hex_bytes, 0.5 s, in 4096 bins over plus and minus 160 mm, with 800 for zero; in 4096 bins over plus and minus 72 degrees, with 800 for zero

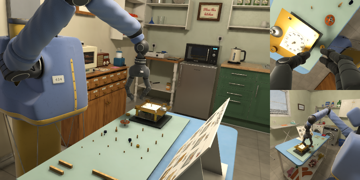R 37 345 1136, -1 100 0, -100 -1 -6, 29, tips 0 -26 177, 15 25 178, -15 25 178. Base. Camera 472, 2 26 96, 100 -8 0

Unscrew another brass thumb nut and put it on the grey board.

7ED5D576E80C7F9D96CF0800800800800800800800800800800800800
